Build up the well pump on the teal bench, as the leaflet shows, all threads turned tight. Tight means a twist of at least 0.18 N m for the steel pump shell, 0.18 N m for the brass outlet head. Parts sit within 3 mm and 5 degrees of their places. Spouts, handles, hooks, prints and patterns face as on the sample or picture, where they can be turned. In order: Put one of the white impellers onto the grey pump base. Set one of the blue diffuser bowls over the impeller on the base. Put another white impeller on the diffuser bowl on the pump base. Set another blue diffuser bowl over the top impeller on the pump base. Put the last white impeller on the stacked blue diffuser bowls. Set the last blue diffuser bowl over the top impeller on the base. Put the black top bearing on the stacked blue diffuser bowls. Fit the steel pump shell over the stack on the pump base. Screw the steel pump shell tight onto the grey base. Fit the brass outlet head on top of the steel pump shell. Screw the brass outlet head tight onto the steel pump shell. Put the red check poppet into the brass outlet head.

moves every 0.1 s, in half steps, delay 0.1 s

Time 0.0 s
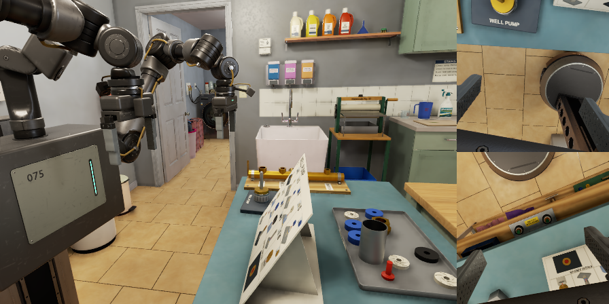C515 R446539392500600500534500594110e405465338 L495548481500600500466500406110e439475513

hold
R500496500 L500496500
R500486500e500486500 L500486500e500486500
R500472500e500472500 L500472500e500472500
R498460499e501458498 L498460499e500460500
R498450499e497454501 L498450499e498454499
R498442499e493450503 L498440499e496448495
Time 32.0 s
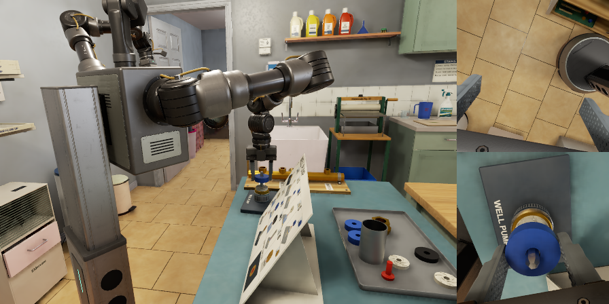C515 R527599495501600499599499483054e558502453 L407509596520598499497500400110e339444560

R500532500
R500516500
hold
hold
hold
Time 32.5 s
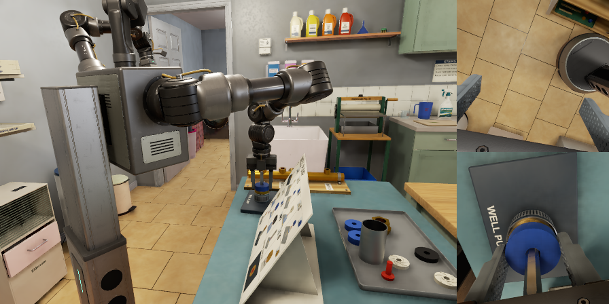C515 R527605495501600500599499483054e558506453 L407509596520598499497500400110e339443560

R500500500
hold
hold
hold
R500500500500500500513
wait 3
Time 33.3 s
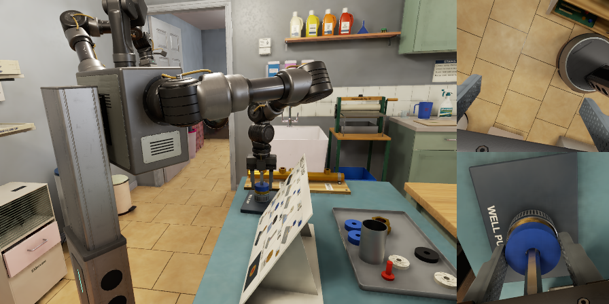C515 R527605495501600499599499483067e558506453 L407509596520598499497500400110e339443560

hold
R501490498
R501476498
R500448500
R500422500
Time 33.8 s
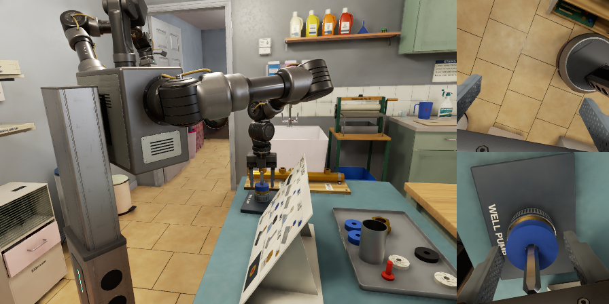C515 R527600495501600499599499483067e558502452 L407509596520598499497500400110e339443560

R516404496500504500500
R540404487499510502500
R570432477499516502500
R597464467500524500500e516476423
R612490460500530500500e516496426
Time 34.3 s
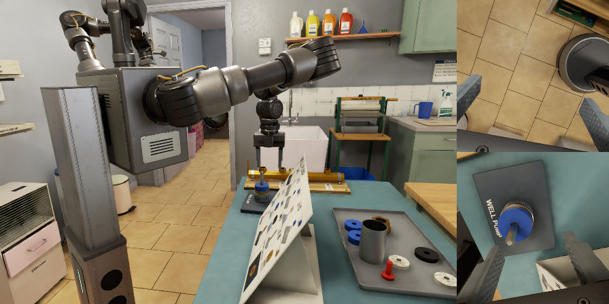C515 R539581491501600499596499473067e560490439 L407509596520598499497500400110e339444560

R616498458500532500497e514502429
R614500456500534500500
R611500454500534500500
R610500449500536500496
R606502444500536500496
